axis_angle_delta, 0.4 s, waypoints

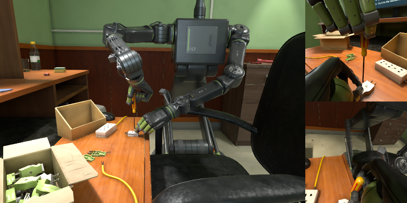R 391 -344 140, -25 -26 -93, -78 63 3, 6, tips 17 29 107, 19 55 108, 7 45 63, -10 43 56, -22 41 51. L 405 -330 28, -14 -67 -73, -80 51 -31, 0, tips 18 -37 120, 19 -49 124, 6 -45 63, -10 -43 56, -22 -42 51. Camera 1155 -299 342, -97 4 -24, 4 100 1

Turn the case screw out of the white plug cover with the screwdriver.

right position: 0.7 0.1 -0.1; rotation: -0.01 0.00 -1.00 50.5; gripper: 0.0; thumb: 0.0 0.5 -0.2; index: 0.1 -0.9 -0.5; middle: 0.0 0.0 0.0; ring: -0.1 0.0 0.0; little: 0.1 0.0 0.0
left position: 0.0 0.1 -0.2; rotation: 0.82 -0.33 0.47 0.2; thumb: -0.2 0.1 0.0; index: 0.0 0.3 -0.1; middle: 0.0 0.1 0.1; ring: 0.0 0.0 0.0; little: 0.0 0.0 0.0
